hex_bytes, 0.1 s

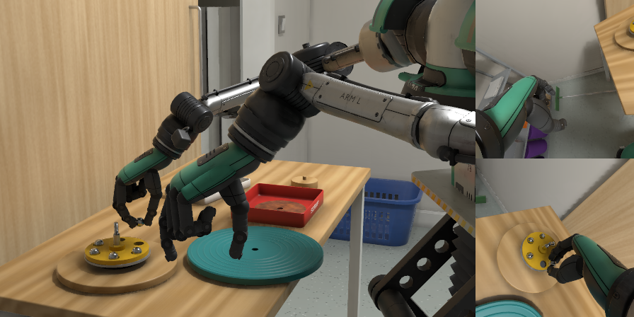R -185 406 1148, 2 100 1, -100 2 -7, 12, tips 15 33 124, 24 60 125, 7 60 125, -10 42 59, -22 41 53. L -43 293 721, 0 100 0, 100 0 5, 40, tips 15 -9 124, 15 -85 126, 6 -44 74, -10 -40 66, -21 -39 60. Base. Camera 1292, 0 25 97, 100 1 0

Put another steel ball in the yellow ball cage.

80B80480C800800800FFF80080080080080080080080080080080080080080080080080080080080080093A800800800800800800800800800800800800800800800800800800
